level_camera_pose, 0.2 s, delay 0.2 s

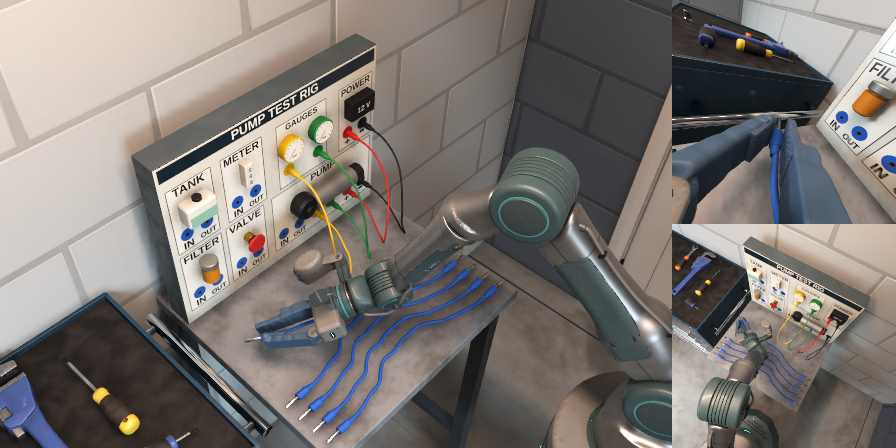R -136 1096 802, -93 34 -17, -21 -7 98, 12. Base. Camera 2057, 0 71 70, 100 0 0
R466774450407534483479493598012 B500500500

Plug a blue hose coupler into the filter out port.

R460770462413550497502509600000
